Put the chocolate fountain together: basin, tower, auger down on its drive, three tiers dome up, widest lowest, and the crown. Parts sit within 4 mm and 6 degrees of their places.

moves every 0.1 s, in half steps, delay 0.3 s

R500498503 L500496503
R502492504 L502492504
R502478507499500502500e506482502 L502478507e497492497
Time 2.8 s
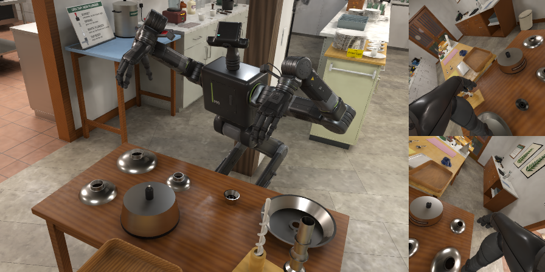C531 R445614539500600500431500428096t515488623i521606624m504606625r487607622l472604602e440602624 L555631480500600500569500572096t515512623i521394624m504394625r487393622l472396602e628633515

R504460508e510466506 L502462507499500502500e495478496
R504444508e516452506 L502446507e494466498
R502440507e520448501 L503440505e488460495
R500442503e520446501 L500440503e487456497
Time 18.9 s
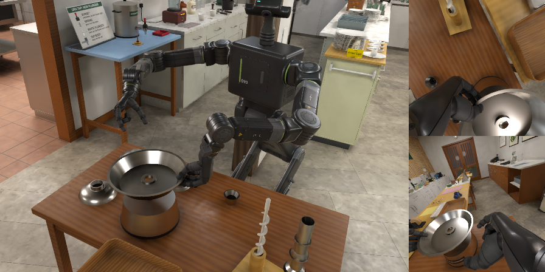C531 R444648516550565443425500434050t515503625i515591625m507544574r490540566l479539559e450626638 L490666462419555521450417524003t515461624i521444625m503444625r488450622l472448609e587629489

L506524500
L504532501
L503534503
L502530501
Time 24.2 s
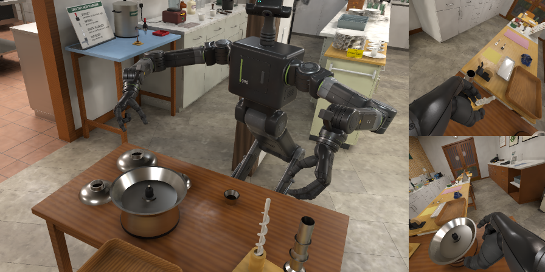C531 R444648516550565443425500434050t515503625i515591625m507544574r490540566l479539559e450626637 L567635418423564503474464590021t515471624i521435626m504435625r487434622l472433609e651618494

L550476443470514498500
L519504456470512498500
L492524472474510499500
L479528488482508500500
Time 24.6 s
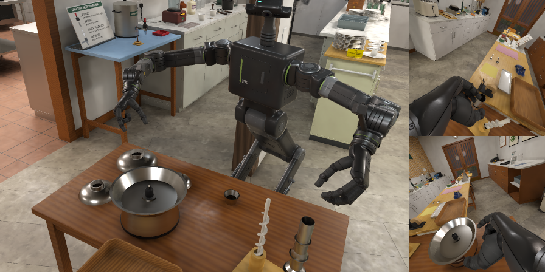C531 R444648516550565443425500434050t515503625i515591625m507544574r490540566l479539559e450627637 L582627403424565498483483597021t515471624i521435626m504435625r487434622l472433609e652617494

L481520497489504501500
hold
hold
hold
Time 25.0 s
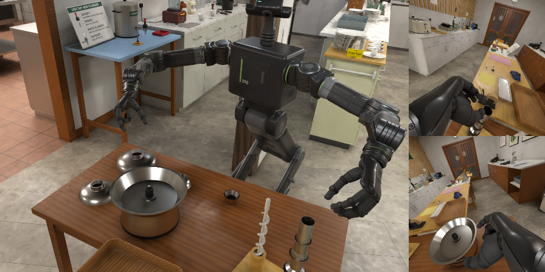C531 R444648516550565443425500434050t515503625i515591625m507544574r490540566l479539559e450627637 L580632397424564493490499599021t515471624i521435626m504435625r487434622l472433609e651619494

hold
hold
hold
L499496504
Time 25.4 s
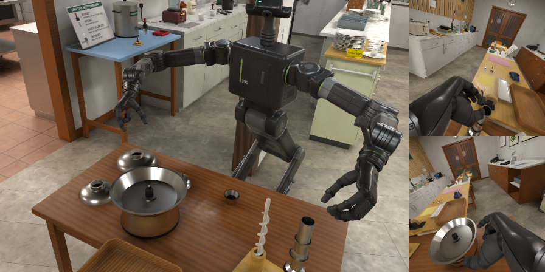C531 R444648516550565443425500434050t515503625i515591625m507544574r490540566l479539559e450627637 L580632397423564493490500599021t515471624i521435626m504435625r487434622l472433609e651619494

hold
L499496504
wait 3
Lt500505501i500494501m500503498r501501500
Lt499517502i498481502m500515486r501512493l502505498
Lt500527502i496471501m501522467r502522476l506521487
Lt500533498i495468497m502517461r502524457l508529468
Lt501525496i496479496m501506470r502513458l504520459
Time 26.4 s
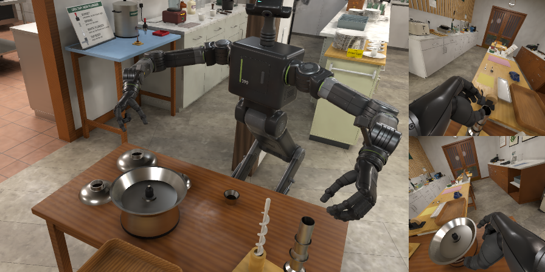C531 R444648516550565443425500434050t515503625i515591625m507544574r490540566l479539559e450627637 L580632398424564493490500599028t515477625i521427627m504441620r488438620l473434609e651619494

Lr501503475l501506470
Lm500500495r500499492l500499484
Lm500499496r500500498l501500496
Lr500499496l500500496
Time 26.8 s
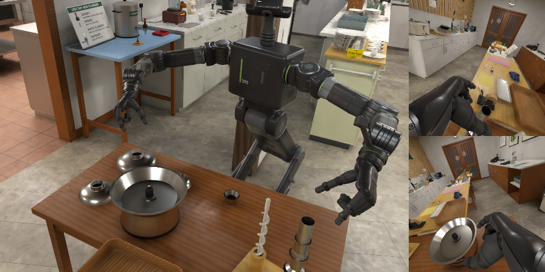C531 R444648516550565443425500434050t515503625i515591625m507544574r490540566l479539559e450627637 L580632398424564493490500599069t515511623i515395624m506458579r490461571l479462567e651619494

Ll500500498
hold
Lt500498501i500501500
L497508503t500488502i500506502
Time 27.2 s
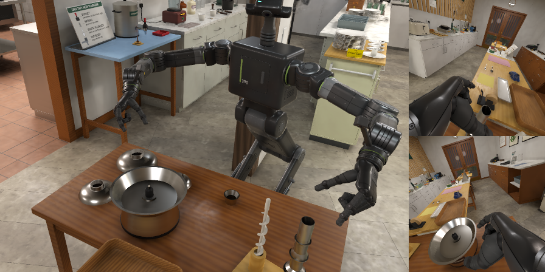C531 R444648516550565443425500434050t515503625i515591625m507544574r490540566l479539559e450627637 L580632398423564493490500599072t515512623i515395624m506457575r490460567l479461560e651619494

L495524503498498499500t500483501i500511501
L489536504i500515501
L486538501t500490500i500511500
L482536500t500494500i500510500
L477534502t500493500i500504500
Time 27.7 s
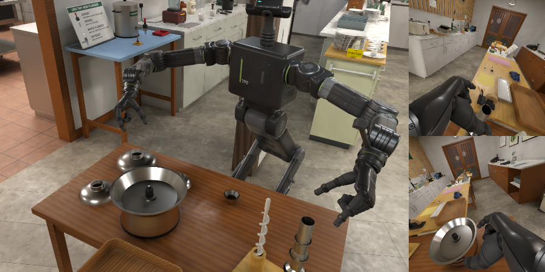C531 R444648516550565443425500434050t515503625i515591625m507544574r490540566l479539559e450627637 L579636398424564492489500599053t515498625i515405626m506456575r490460567l479461560e651621494

L473528501i500504500
L472524500t500499500i500501500
L474518499t500494500i500507500m500500498r500500498l500499498
L477516502t500499500i500502500m500500499r500500499l500500499
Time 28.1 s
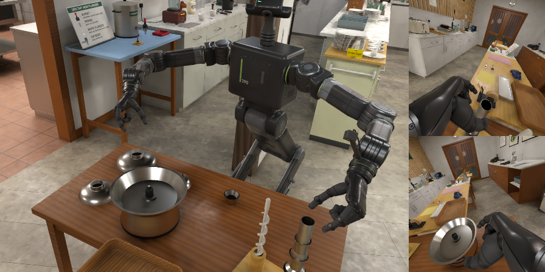C531 R444648516550565443425500434050t515503625i515591625m507544574r490540566l479539559e450627637 L575644397424564492489500599039t515490624i515416626m506456575r490460567l479461560e649623493

L487508503t500495500i500505500
Lt500502500i500498500r500500501l500500501
hold
hold
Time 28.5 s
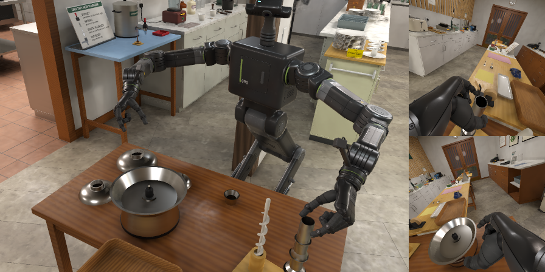C531 R444648516550565443425500434050t515503625i515591625m507544574r490540566l479539559e450627637 L570648397424564492489500599033t515486624i515420626m506456574r490460565l479461559e646625492

hold
Lt500496500i500503500
Lt500495500i500505500
Lt500495500
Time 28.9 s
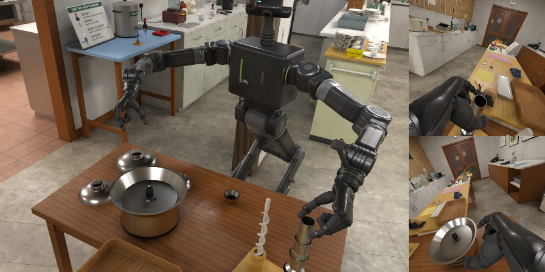C531 R444648516550565443425500434050t515503625i515591625m507544574r490540566l479539559e450627637 L570648397424564492489500599035t515487624i515419626m506457574r490460566l479461560e646625492

Lt500496500i500505500
Lt500496500i500506500
Li500506500
Lt500496500i500506500
Lt500496500i500506500
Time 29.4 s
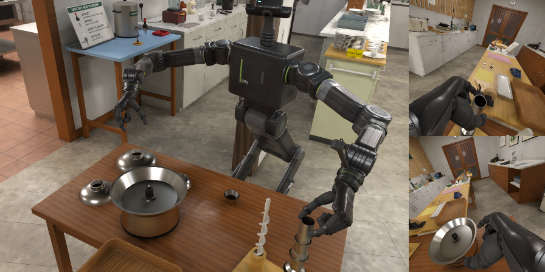C531 R444648516550565443425500434050t515503625i515591625m507544574r490540566l479539559e450627637 L570648397424564492489500599026t515482624i515425626m506457574r490460566l479461560e646625492

Lt500496500i500506500m500500501
Lt500496500i500507499
Lt500498500i500505499
Lt500493498i501509497m500500498r500499498l500500498
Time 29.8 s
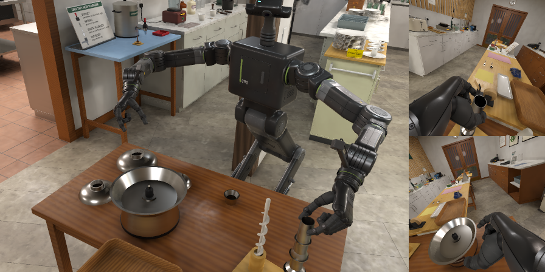C531 R444648516550565443425500434050t515503625i515591625m507544574r490540566l479539559e450627637 L570648397424564491489500599019t516477624i516431626m506457574r490460566l479461560e646625492

Lt500487497i501513496m500500497r500500497l501500497
Lt501486497m500500497r500500497
L499492504t501486497m500500497r500500497l501499497
L500472503i502512497m500500497r500500497
L500446503m500500497r500500497l500500498
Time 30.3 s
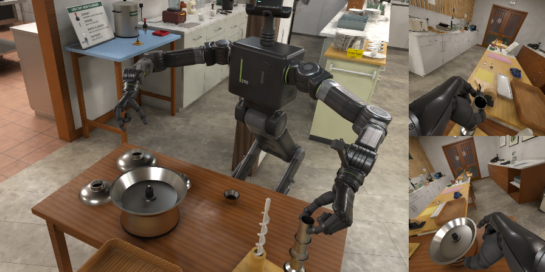C531 R444648516550565443425500434050t515503625i515591625m507544574r490540566l479539559e450627637 L570648397424564492489500599017t515477624i515434625m506457572r490460564l479461557e646625492

L500420503m500500497r500500497l500500498
L499410504
L498414509m500500497r500499497l500499498e491472492
L497424513
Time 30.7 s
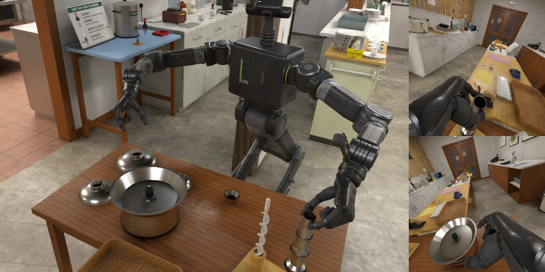C531 R444648515550565443425500434050t515503625i515591625m507544574r490540566l479539559e450627637 L570640397424564492489500599017t514476624i515434625m506456568r491460560l479460554e645623491

L498440522m500500497l500499498
L496456530m500499498r499499499
L494462542500502500500
L488462555
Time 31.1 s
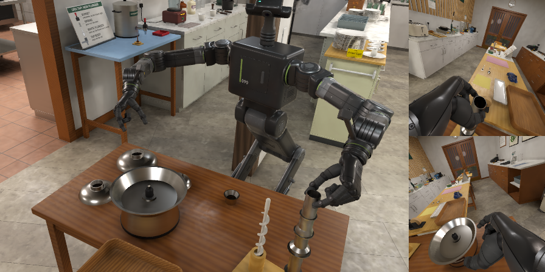C531 R444648516550565443425500434050t515503625i515591625m507544574r490540566l479539559e450626637 L569626399424564492489500599016t514476624i515434625m506456565r491459557l479459552e645618491

L485462568500502500500t503487497m500499499r500499499l500499500
L477462580500504500500
L472464586
L465464591500504500500
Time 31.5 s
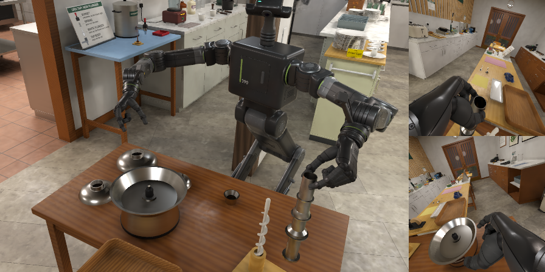C531 R444648516550565443425500434050t515503625i515591625m507544574r490540566l479539559e450626637 L567619408424564492490500599017t514476624i515434625m506455563r490458557l478459551e650616493

L457466595500506500500
L447468594500506500500
L438472589500506500500
L431474583e470494483
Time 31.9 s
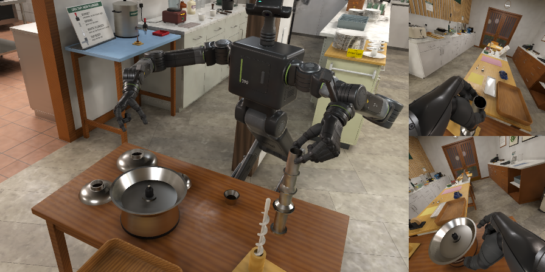C531 R444648516550565443425500434050t515503625i515591625m507544574r490540566l479539559e450626637 L560613426424564494492501600017t515476624i515434625m506455562r490458556l478458551e654615496

L423476573500504500500
L415474567500506500500
L409478559
L402482554500504500500
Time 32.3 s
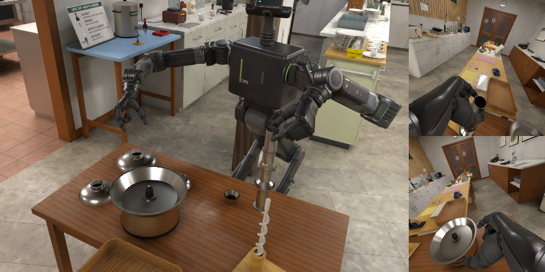C531 R444648516550565443425500434050t515503625i515591625m507544574r490540566l479539559e450627637 L546608443424564496495501600017t515476624i515434625m506455562r490458556l478458551e648614492

L398488550500506500500
L397490544e409492478
L396492540502504501500e406488484
L393494538500504500500
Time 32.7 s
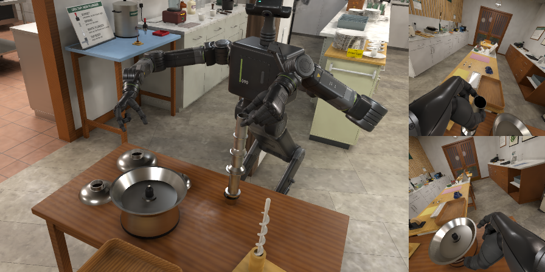C531 R444648516550565443425500434050t515503625i515591625m507544574r490540566l479539559e450626637 L527605453424565499499500600017t515476624i515434625m506455562r490458556l478458551e631614486

L394496533500504500500
L393498531499504502500
L393496528499504502500
L396494525e402486514
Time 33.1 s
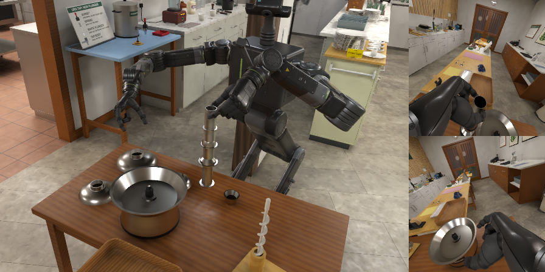C531 R444648516550565443425500434050t515503625i515591625m507544574r490540566l479539559e450626637 L505605461424565501502500600017t515476624i515434625m506455562r490458556l478458551e611612484

L401494521500502500500e411482519
L409496518499502502500
L420498514499504502500
L433502512
